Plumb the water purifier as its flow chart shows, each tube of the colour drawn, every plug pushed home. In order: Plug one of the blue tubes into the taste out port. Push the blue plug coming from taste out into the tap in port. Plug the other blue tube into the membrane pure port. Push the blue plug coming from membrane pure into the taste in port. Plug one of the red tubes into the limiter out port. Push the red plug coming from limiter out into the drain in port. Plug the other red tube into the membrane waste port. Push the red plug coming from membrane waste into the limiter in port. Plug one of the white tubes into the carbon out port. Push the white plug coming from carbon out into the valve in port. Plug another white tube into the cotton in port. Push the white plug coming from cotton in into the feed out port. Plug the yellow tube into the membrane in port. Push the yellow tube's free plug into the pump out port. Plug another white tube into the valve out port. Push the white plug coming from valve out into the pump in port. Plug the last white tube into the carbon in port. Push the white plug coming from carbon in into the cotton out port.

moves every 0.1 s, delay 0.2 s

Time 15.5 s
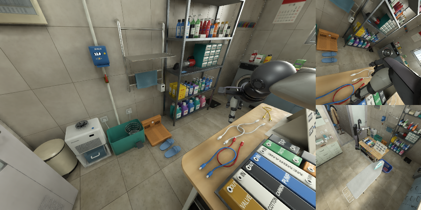C535 R564562335500600500533500594060t513489603i513588604m505536563r492534555e579524241 E519535

E370535
E398527
E434517
hold
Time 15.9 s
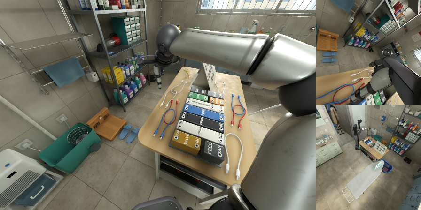C545 R491559354500600500474500596060t513489603i513588604m505536563r492534555e558521285 E485545

hold
hold
hold
hold
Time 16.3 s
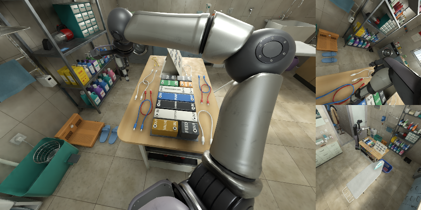C548 R464558349500600500453500588060t513489603i513588604m505536563r492534555e544519297 E472548

hold
R499509498500501500500t500502501i499497501
R499520498500503500500t500508500i499491498
R500538496500505499500t500512496i500488493
R500552496501507499500t500512494i500488488e496501502
R500563495501509499500i500490489e492502504
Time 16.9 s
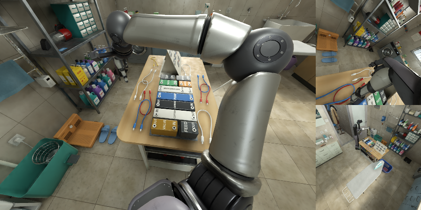C548 R463560349500600500453500588056t513491604i513583605m505536563r492534555e544519298 E472548

R500567494501510499500i501490493e486502505
R500568494501510499500i501490497e480503506
R500566494501510499500t499495489i501495499e475503507
R500557493501512499500t499500488i500495500
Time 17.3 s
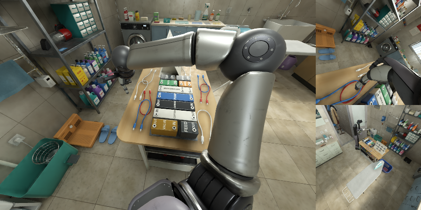C548 R463580348501600500462500593029t514510606i513567592m505536563r492534555e541520299 E472548

R500545493501515498500t500509491i500497500
R500529493501518498500t500511495
R500517492501521498500t501510498
R501509492501523497500t501504499i500499500
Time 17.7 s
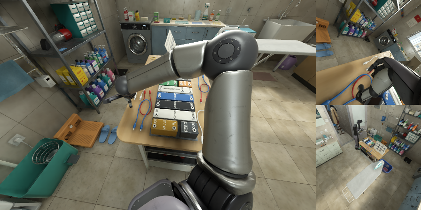C548 R464601346503600501475500597026t513509593i514559591m505536563r492534555e532521300 E472548

R501506492500524497500
R500505492500524497500t500501500e475503497
R500505492500524497500i500498500e477505498
R500504493500524497500t500506499i501493498m500500498r500500499
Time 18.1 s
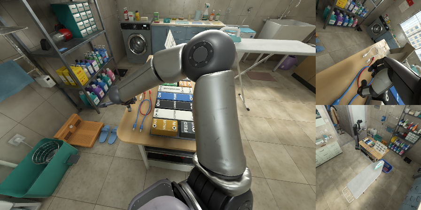C548 R464606344506600501501499600017t514518590i514558591m505536563r492534555e522520299 E472548

R500504493500523497500t500502499i500498499m500500499r500500501
R500505493499523497500t500501500i499502501r500500501
R501505492499524497500i499504501m500500501
R501506492499524497500
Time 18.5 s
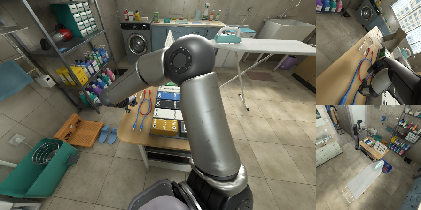C548 R465607341509600498529499596011t514522590i515554590m505536561r492534555e514522298 E472548

R501505493499524497500i500501500e482512502
R500505493499524497500e483513504
R500505493498524497500e485514505
R501505493498523497500e486513504
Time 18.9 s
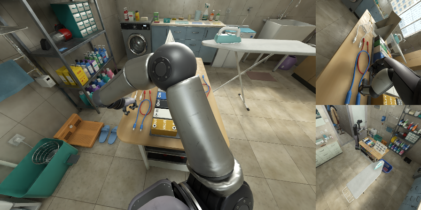C548 R465609339511599494555499584014t514521590i514558591m505536562r492534556e507525298 E472548

R501505493498523497500e487514504
R501505493498523498500e489514505
R501505493498524498500
R502505493498524498500
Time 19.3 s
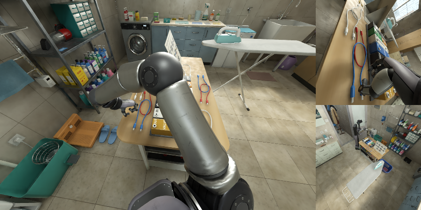C548 R465611337512599489576498565014t514521590i514558591m505536562r491534556e502530299 E472548

R502505493498524498500
R502505493497524498500
R501505493497524499500
R501505493497524499500
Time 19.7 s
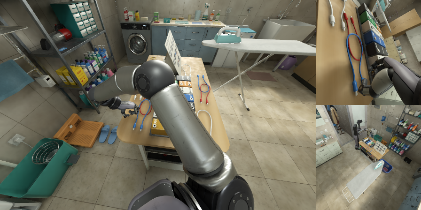C548 R466613334511598483591497541014t514521590i514558591m505536562r491534556e498534301 E472548

R502506492497523499500e501513510
R503509488497523499500e502511509
R504513483497522499500e501507505
R504514481498518500500e498501499
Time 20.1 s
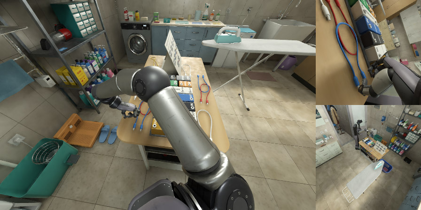C548 R466615332506597477599497514014t514521590i514558591m505536562r491534556e497539303 E472548

R503514481499513500500
R502509487499508500500
hold
hold
